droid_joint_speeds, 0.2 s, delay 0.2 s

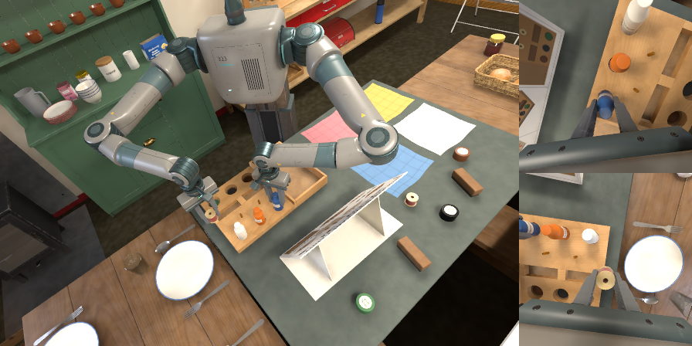R joints 80 28 -96 107 -102 83 -149, 553 -91 129, 0 0 -100, 76 -66 0, 38. L joints 72 35 -100 127 66 -83 81, 426 127 73, -1 0 -100, -24 -97 0, 37. Torso joints 793. Base. Camera 1026 367 985, -60 -28 -75, -21 96 -19

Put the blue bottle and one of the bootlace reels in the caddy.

[0.00, 0.00, 0.00, 0.00, 0.00, 0.00, 0.00, 0.73, 0.00, 0.00, 0.00, 0.00, 0.00, 0.00, 0.00, 0.74, 0.000, 0.000, 0.000, 0.00]
